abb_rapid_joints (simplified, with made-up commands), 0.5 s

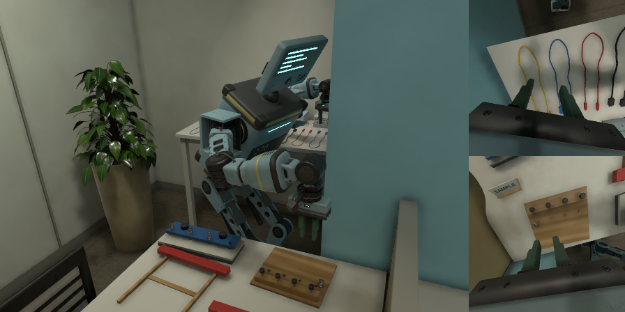R joints 120 51 -72 65 -98 104 91, 607 -454 932, 0 0 -100, -98 -20 0, 25. L joints 125 145 -75 139 -79 104 -102, 114 522 930, -1 0 -100, -99 13 1, 50. Torso joints 338. Base. Camera 1056 -1224 1547, -64 67 -38, 74 67 -5
T_ROB_R: MoveAbsJ [119.5,50.9,-72.3,64.9,-98.3,103.6,91.0], v10, fine, tool0;
T_ROB_R: g_MoveTo 24.7;
T_ROB_L: MoveAbsJ [125.2,144.6,-74.8,139.3,-79.0,103.6,-102.1], v10, fine, tool0;
T_ROB_L: g_MoveTo 50.3;
Set_torso [338.3];
Set_base [0.0,0.0,0.0];

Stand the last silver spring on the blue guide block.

T_ROB_R: MoveAbsJ [119.6,50.9,-72.3,65.2,-98.2,103.8,91.2], v100, fine, tool0;
T_ROB_L: MoveAbsJ [125.2,144.8,-75.0,139.1,-79.2,103.6,-102.5], v80, fine, tool0;
Set_base [15.8,-38.0,4.0];
